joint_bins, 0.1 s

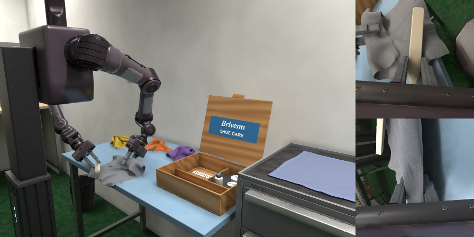R joints 71 -7 -136 53 -65 49 -119, 312 -28 35, -71 0 -70, 70 0 -71, 26. L joints 37 63 -120 108 19 7 -28, 224 110 27, 25 -76 -59, -67 31 -68, 23. Torso joints 861. Base. Camera -363 -1035 523, 71 68 -21, 69 -72 0

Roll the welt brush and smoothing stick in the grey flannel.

128 128 128 128 128 128 128 37 129 130 128 128 127 129 128 3 128 128 128 128
